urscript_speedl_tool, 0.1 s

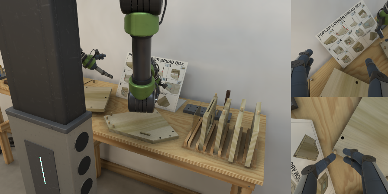R 59 592 1230, 0 100 0, -57 0 -82, 18, tips 0 -18 146, 12 17 147, -12 17 147. L -211 422 1320, 67 40 63, 39 54 -75, 126, tips 0 75 145, 12 -74 147, -12 -74 147. Base. Camera 654, 1 42 91, 100 -2 0

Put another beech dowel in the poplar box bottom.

speedl(in_tool([0.185, -0.122, -0.001, -0.07, 0.08, 0.39]), a=5) # right
rq_move(219) # right
set_thumb([0.000, 0.000, 0.000]) # right
set_index([0.000, 0.000, 0.000]) # right
set_middle([0.000, 0.000, 0.000]) # right
speedl(in_tool([0.000, 0.000, 0.000, 0.00, 0.00, 0.00]), a=5) # left
rq_move(0) # left
set_thumb([0.000, 0.000, 0.000]) # left
set_index([0.000, 0.000, 0.000]) # left
set_middle([0.000, 0.000, 0.000]) # left
set_base([0.000, 0.000, 0.00])
